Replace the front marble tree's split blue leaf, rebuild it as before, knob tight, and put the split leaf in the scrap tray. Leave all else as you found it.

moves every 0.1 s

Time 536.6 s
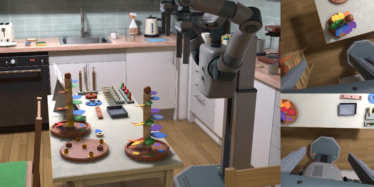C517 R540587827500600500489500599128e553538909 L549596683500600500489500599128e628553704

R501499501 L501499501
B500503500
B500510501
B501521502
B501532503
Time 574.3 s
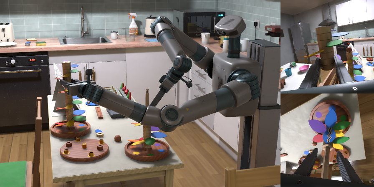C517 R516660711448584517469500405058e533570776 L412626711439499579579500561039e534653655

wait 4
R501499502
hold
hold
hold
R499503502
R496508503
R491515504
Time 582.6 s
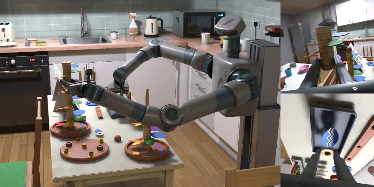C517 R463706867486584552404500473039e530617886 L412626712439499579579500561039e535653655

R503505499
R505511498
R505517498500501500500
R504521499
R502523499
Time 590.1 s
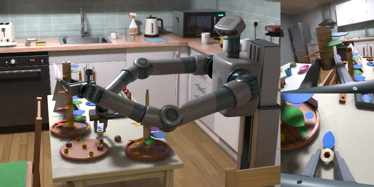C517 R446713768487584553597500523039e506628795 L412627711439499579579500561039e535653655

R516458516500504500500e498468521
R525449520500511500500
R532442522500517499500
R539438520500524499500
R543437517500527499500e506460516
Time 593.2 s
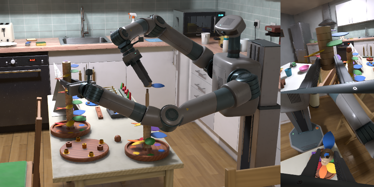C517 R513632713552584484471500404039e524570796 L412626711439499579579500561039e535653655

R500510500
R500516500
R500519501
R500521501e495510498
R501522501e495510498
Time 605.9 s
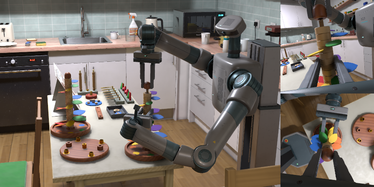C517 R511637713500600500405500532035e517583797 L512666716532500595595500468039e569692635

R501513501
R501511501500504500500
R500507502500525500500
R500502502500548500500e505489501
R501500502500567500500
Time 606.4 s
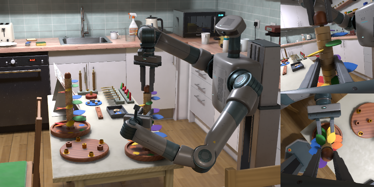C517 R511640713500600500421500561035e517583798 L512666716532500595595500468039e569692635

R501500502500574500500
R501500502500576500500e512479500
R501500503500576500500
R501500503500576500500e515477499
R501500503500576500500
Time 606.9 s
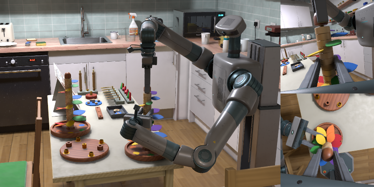C517 R511640713500600500518500598035e522574798 L512666716532499595595500468039e569692635

R501500503500576500500e517477496
R501500502499576500500
R501500502499576500500e520475494
R501500502499576500500
R501500503500576500500
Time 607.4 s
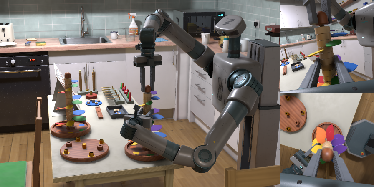C517 R511640713500600500596500528035e530563796 L512666716532499595595500468039e569692635

R501500503500576500500e524477489
R501500503500576500500
R501500502500576500500
R501500502500576500500e529478482
R501500502500576500500
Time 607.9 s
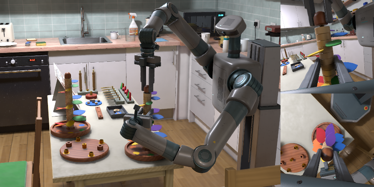C517 R511640713500600500568500427035e541554791 L512666716532500595595500468039e569692635

R501499502500576500500
R501499502500576500500e533483476
R501499502500576500500
R502499502500576500500
R501499502500572500500
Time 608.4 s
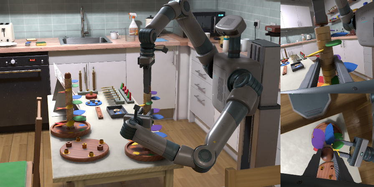C517 R511640713500600500466500406035e555546782 L512666716532499595595500468039e569692635

R501499502500568500500
R501499502500565500500e521498479
R501499502500564500500e512500486
R501499502500558500500e504501493
R501499502500539500500
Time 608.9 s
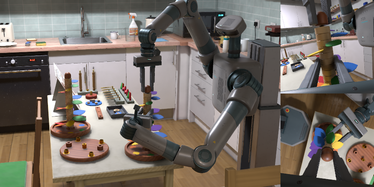C517 R511640713500600500405500470035e563544775 L512666716532500595595500468039e569692635

R501499502500512500511e489503506
R502499502500477500500e462511528
R502498502500448500500e436524547
R500498502500431500500e432531547
R498497501499426501500
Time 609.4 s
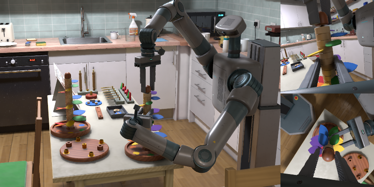C517 R511640714500600500431501428046e548549787 L512666716532500595595500468039e569692635

R499498500499425501500
R501498500500425501500
R501499501500424500500
R500499502500424500500
R500500502500424500500e474527508
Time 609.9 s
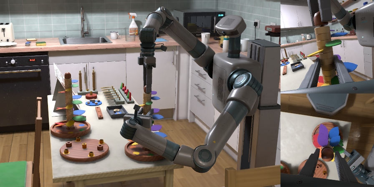C517 R511640713500600500523500403046e533560795 L512666716532500595595500468039e569692635

R501500502500424500500
R502500501500424500500
R501499501500424500500
R501499501500424500500e481526502
R501499501500425500500
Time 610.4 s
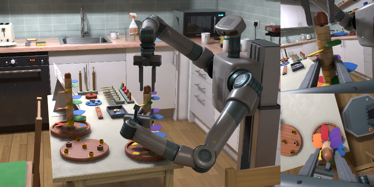C517 R511640714500600500598500478046e524571798 L512666716532500595595500468039e569692635

R501499501500429500500
R501500501500432500500e490517499
R501500501500432501500
R501499501500429501500
R501499501500426500500
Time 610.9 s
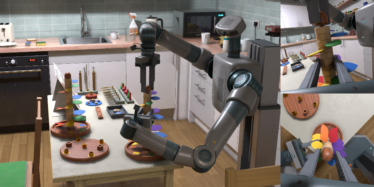C517 R511640713499600500561501580046e519578798 L512666716532500595595500468039e569692635

R500499502501424500500e489523496
R500500502501424500500
R501499501500424501500
R502499501500424500500
R501499501500424500500e492519495
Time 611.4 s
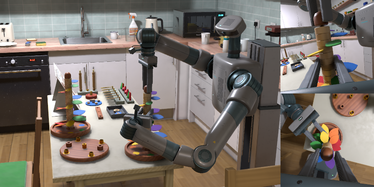C517 R511640713500600500455500589046e515588797 L512666716532500595595500468039e569692635

R501500501500425500500
R501499501500427501500
R501500501500443501500
R501499501500467501500
hold
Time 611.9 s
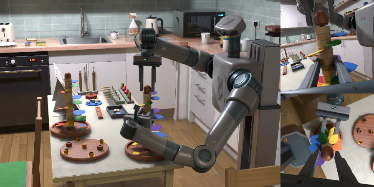C517 R511640713500600500404500528046e512594796 L512666716532500595595500468039e569692635

R501499501500497500500
hold
hold
R501500501500525500460e507480503
R501500502500550500460
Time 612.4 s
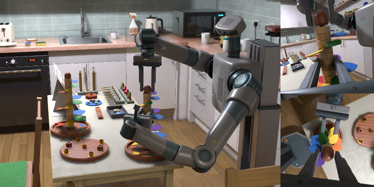C517 R511640713500600500408500539035e513593796 L512666716532500595595500468039e569692635

R501499502500569500460e512470505
R501498502500575500490
R501498502500577500490
R501498502500577500490
R501498503500577500500e511479501
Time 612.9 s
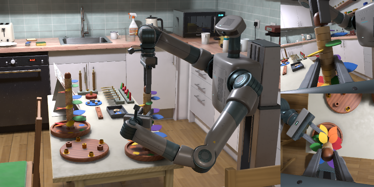C517 R511640713500600500492500600035e517582798 L512666716532499595595500468039e569692635

R500498503500576500500
R500498503500573500500
R501498503500568500500
R501498502500568500500
R501499502500571500500
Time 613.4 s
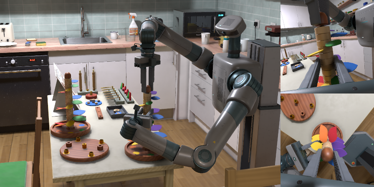C517 R511641713500600500582500558035e522574798 L512666716532499595595500468039e569692635

R501499502500574500500
R501498503500576500500
R501498503500576500500
R501498503500576500500e520476492
R501499502500576500500
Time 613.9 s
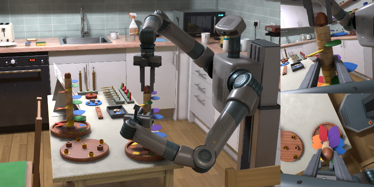C517 R511641713500600500588500453035e529565797 L512666716532499595595500468039e569692635

R501499502500577500500
R502498502500577500500e526476486
R501498502500577500500
R502498502500576500500
R502498502500576500500e530480481
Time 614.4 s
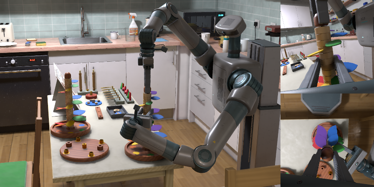C517 R511641713500600500507500400035e540554792 L512666716532499595595500468039e569692635

R502498502500576500500
R502498502500577500500
R501498502500577500500
R501498502500576500500e535487471
R501498502500561500500
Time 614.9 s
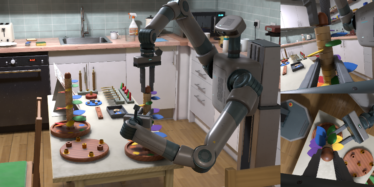C517 R511641713500600500409500459035e554546783 L512666716532499595595500468039e569692635

R501498502500536500511
R502498502501500500500e487506506
R502499502501464500500e454520530
R501500501500440500500e441529537
R498499501499428500500
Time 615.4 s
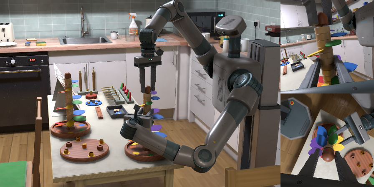C517 R511641714500600500421501438046e548549787 L512666716532500595595500468039e569692635

R499498501499425500500
R501499501500424501500
R502499501500424500500
R501500502500424500500
R501499501500424500500e474527508
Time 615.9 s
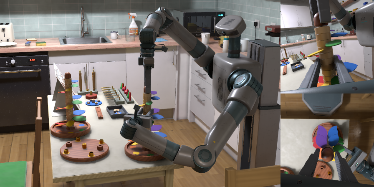C517 R511640714500600500521500402046e533560795 L512666716532500595595500468039e569692635

R501500501500424500500
R501499501500424500500
R501500501500424500500
R500499502500424500500e481526503
R501500502500424500500
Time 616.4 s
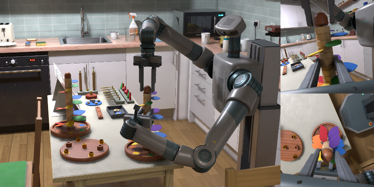C517 R511640714500600500597500476046e524571798 L512666716532500595595500468039e569692635

R501499501500426500500e488519500
R501499501500430500500
R501499501500433500500e491516498
R501499501500431500500
R501500501500428500500
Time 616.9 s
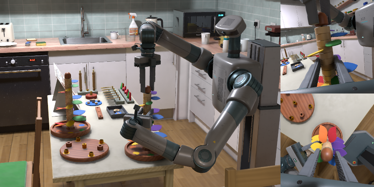C517 R511640713500600500570500571046e519578798 L512666716532500595595500468039e569692635

R501500501500425500500
R500500502500424500500e489522497
R501499502500424500500
R501499502500424500500
R501499501500425501500
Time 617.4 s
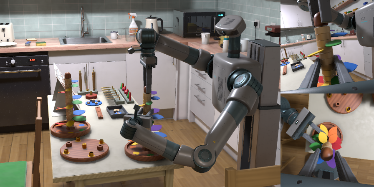C517 R511640714500600500479500598046e515587798 L512666716532500595595500468039e569692635

R501500501500426501500
R501499501500427501500e495516494
R501499501501431500500
R501499501501451500500
R501500501500474500500
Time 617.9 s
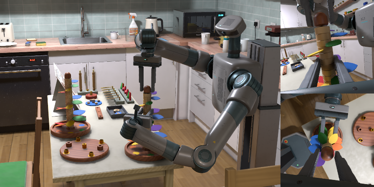C517 R511641714500600500405500530046e512594796 L512666716532500595595500468039e569692635

hold
hold
hold
R501499501500525500460e506482503
R501499501500550500460
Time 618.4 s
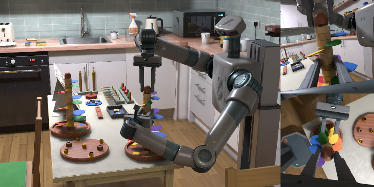C517 R511641713500600500408500539035e512594796 L512666716532500595595500468039e569692635

R501498501500569500460e511471504
R501498502500575500500
R500498502500576500500
R500498502500577501500
R500498502500577500500e511478500
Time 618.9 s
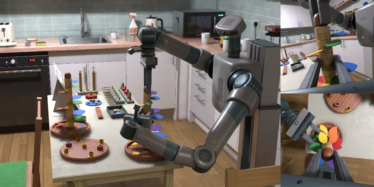C517 R511641713500600500492500600035e517583798 L512666716532499595595500468039e569692635

R500498502500576500500
R500498503500572500500
R500498503500568500500
R500498503500568500500
R501498502500571500500
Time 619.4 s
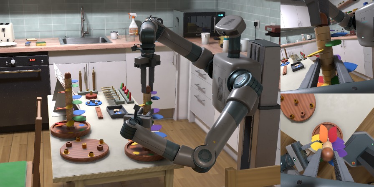C517 R511641713500600500582500558035e521575798 L512666716532499595595500468039e569692635

R501498502501574500500
R501498502501576500500
R501498503500576500500
R501498503500576500500e519477493
R502498503500576500500
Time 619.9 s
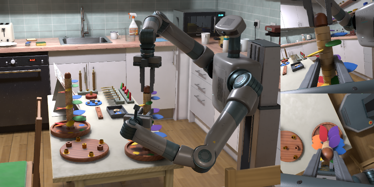C517 R511641713500600500588500453035e528566797 L512666716532499595595500468039e569692635

R502498502500576500500
R502498502500577500500e525476487
R502498502500577500500
R502498502500577500500
R502498502500576500500
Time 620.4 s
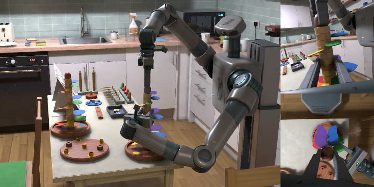C517 R511641713500600500496500400035e539555792 L512666716532499595595500468039e569692635

R502498502500576500500e530480479
R502498502500576500500
R502498501500576500500
R502498501500576500500
R502498501500561500500
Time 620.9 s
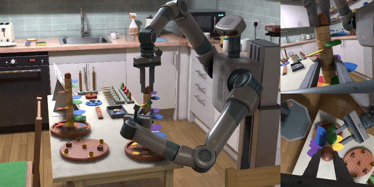C517 R511641713500600500409500459035e552547784 L512666716532500595595500468039e569692635

R502497501500537500511
R502498501500501500500e491505504
R502498501500467500500e466517522
R500500502500444500500
R499499502500433500500
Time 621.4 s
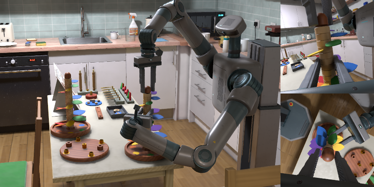C517 R511641713500600500414500449046e548549787 L512666716532500595595500468039e569692635

R500499502500430500500
R501499501500430500500
R501499501500430500500
R500499501500430500500
R501499501500430500500
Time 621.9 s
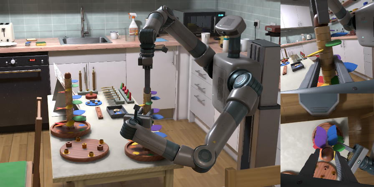C517 R511641714500600501509501400046e535558794 L512666716532500595595500468039e569692635

R501500501500430500500
R501500501500430500500e478524507
R501499502500429500500
R501499502500429500500
R501499501500429500500
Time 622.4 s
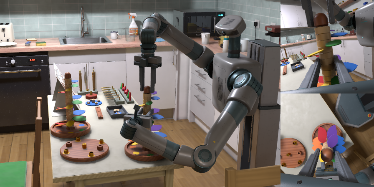C517 R511641714499600501585501448046e526568797 L512666716532500595595500468039e569692635

R501500501500430499500e483525501
R501500501500430499500
R501499501500431500500e490517499
R501499501500433500500
R501499501500444500500
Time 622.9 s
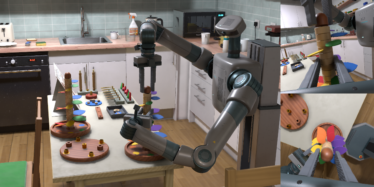C517 R511641713499600500589500545046e520576798 L512666716532500595595500468039e569692635

R501500501500465500500
R500499501500494500460
R501499502500527500460e505491498
R501499502500550500463
R502499502500564500500
